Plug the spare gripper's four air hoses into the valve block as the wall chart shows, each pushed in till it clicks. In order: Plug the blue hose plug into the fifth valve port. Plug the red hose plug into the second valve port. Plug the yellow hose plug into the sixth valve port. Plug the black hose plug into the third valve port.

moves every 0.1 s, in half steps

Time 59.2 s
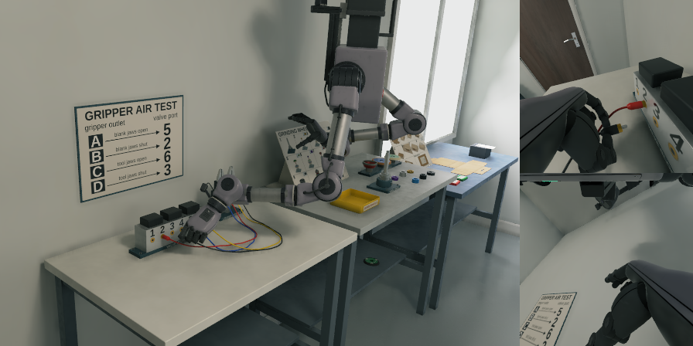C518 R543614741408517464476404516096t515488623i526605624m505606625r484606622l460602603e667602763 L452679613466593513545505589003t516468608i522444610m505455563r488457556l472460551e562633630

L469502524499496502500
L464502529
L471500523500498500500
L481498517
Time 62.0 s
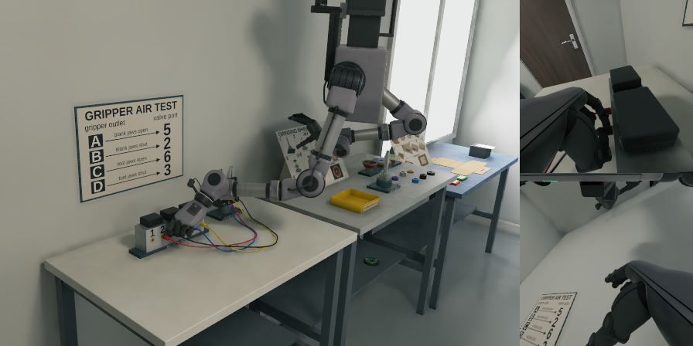C518 R543614741408517464476404516096t515488623i526605624m505606625r484606622l460602603e667602763 L441679623465593511543505590000t511463607i522444610m505455563r488457556l472460551e550634643

L502498500
L501500498
L501500498
hold
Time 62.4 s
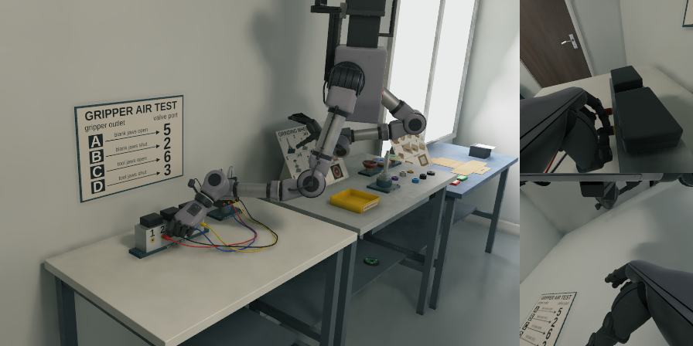C518 R543614742408517464476404515096t515488623i526605624m505606625r484606622l460602603e667602763 L441679623464593512543505590000t512464607i522444610m505455563r488457556l472460551e551634642

hold
Lt503490495i499511493
L500500500t499500500i500501500
L500498500t500501500i500499500
L502496500
L504484493t501500499i500499499
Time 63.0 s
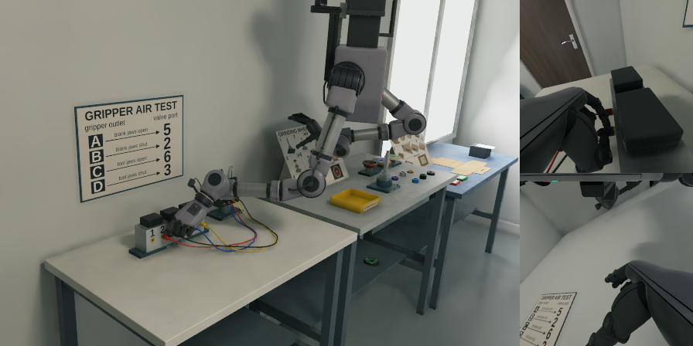C518 R543614741408517464476404515096t515488623i526605624m505606625r484606622l460602603e667602763 L441679623465593511543506590002t511466608i522442611m505455563r488457556l472460551e551634641

L508466482500498500500t501501499
L520446462499496502500t500505500i500495500m500500501
L534432445499494502500t502502501i500498500m500501505r500502504l500501504
L553426428499494502500t502504501i500496500m500502507r500501505l501502505
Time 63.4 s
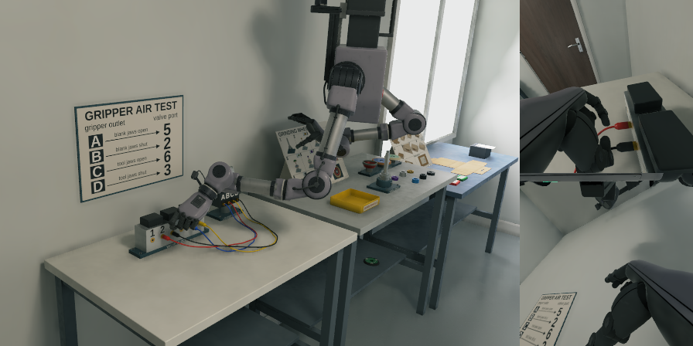C518 R543614742408517464476404515096t515488623i526605624m505606625r484606622l460602603e667602763 L446668615463592510540507591007t512469608i522439610m505456565r488458557l472460552e556632632

L564424423t503506501i501494500m500501507r500501505l501502506
L571428436500502502500t502509502i501491500m500500506r500501505l500501504
L572436455502504500500t501509500i501489500r500501505
L559454478501506496500t500511502i501489500l500500501
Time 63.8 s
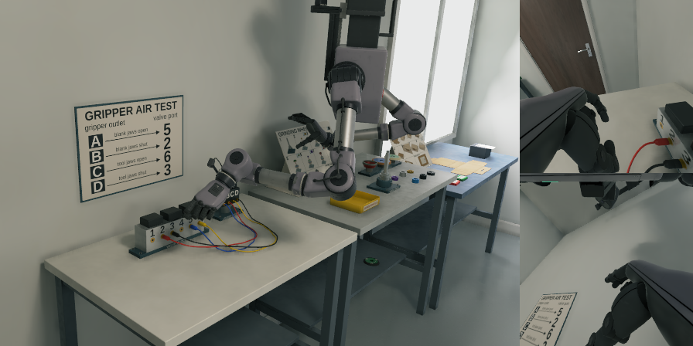C518 R543614741408517463476404515096t515488623i526605624m505606625r484606622l460602603e667602763 L460653602462592509540508591019t515478609i523430610m505457573r489460564l473462558e570618603

L538472497503506493500t500511505i501489504m500500501l500500501
L519488504t500509507i500492506
Lt500504503
hold
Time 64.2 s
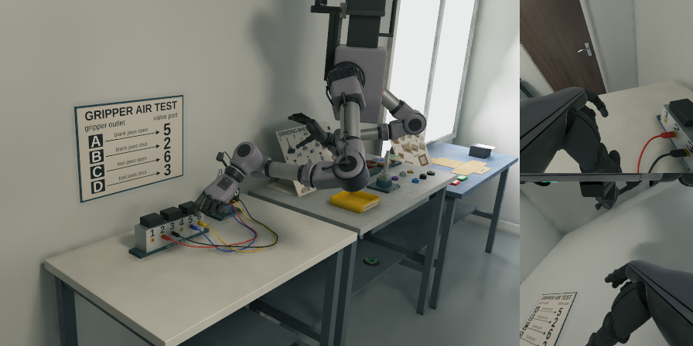C518 R543614741408517464476404516096t515488623i526605624m505606625r484606622l460602603e667602763 L466649601464593511543505590037t515489615i524418616m505457574r489460566l473462559e573608593

hold
hold
hold
hold
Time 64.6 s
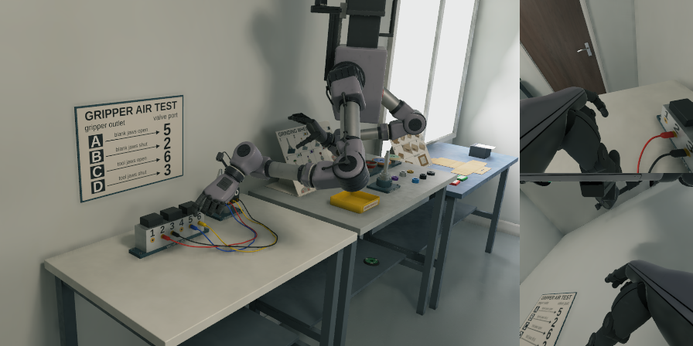C518 R543614741408517464476404515096t515488623i526605624m505606625r484606622l460602603e667602763 L466649601465593511543505590036t515489614i524418616m505457574r489460566l473462559e573608593

hold
hold
hold
hold
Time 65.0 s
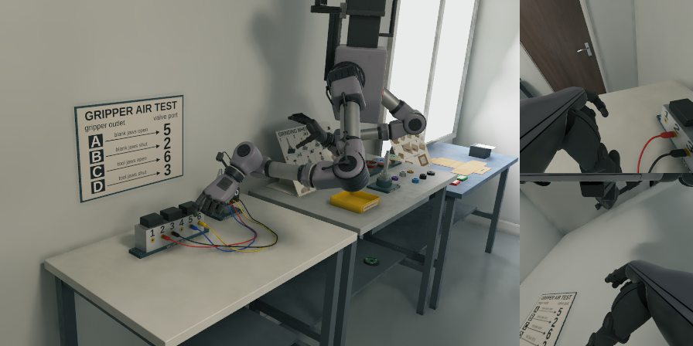C518 R543614741408517464476404515096t515488623i526605624m505606625r484606622l460602603e667602763 L466649601465593511543505590036t515489614i524418616m505457574r489460566l473462559e573608593

done
